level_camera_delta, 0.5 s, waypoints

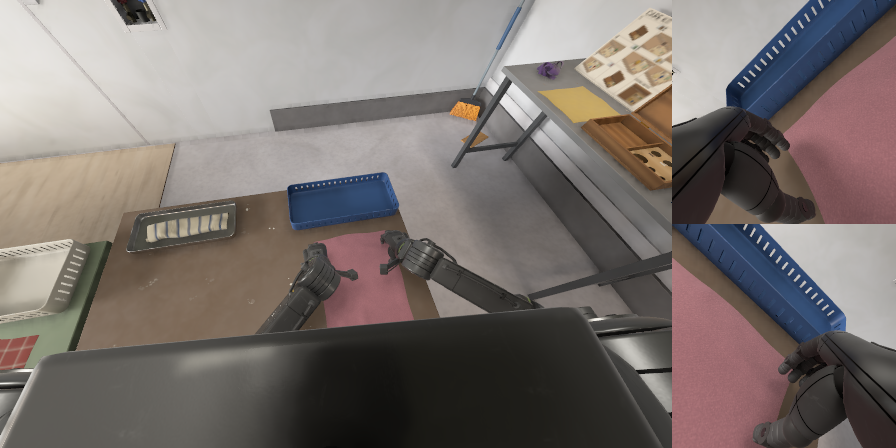R 159 637 270, 0 100 1, -19 -1 98, 52, tips 12 7 105, 18 72 106, 3 71 105, -11 72 102, -23 74 91. L -41 638 233, 0 100 1, 19 1 -98, 52, tips 13 -7 105, 18 -72 106, 3 -72 106, -11 -72 102, -23 -73 92. Base. Head -5 60. Camera 692, 0 87 50, 100 0 0

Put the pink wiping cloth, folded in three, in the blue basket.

R513544497500501500501t500501500i500500500m500500500r500500500l500499500 L515544499500501499501t500500500i500500500m500500500r500500500l499500500
